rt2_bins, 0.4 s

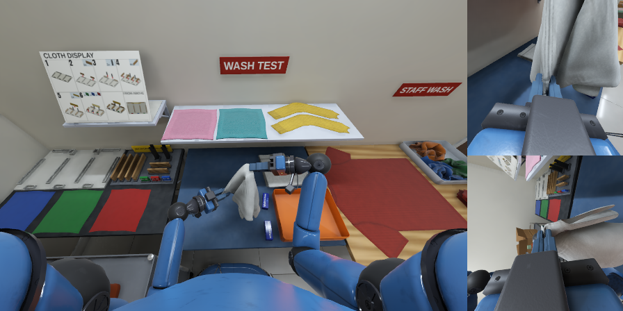R 460 -75 1195, 19 92 -35, 30 -40 -87, 5. L 441 35 1027, 54 -77 -33, -84 -51 -17, 14. Base. Head 0 50. Camera 108 0 1688, 64 0 -77, 0 -100 0

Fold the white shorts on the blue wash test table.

0 128 128 128 128 128 128 255 124 132 130 128 128 128 217 128 128 128 128 128
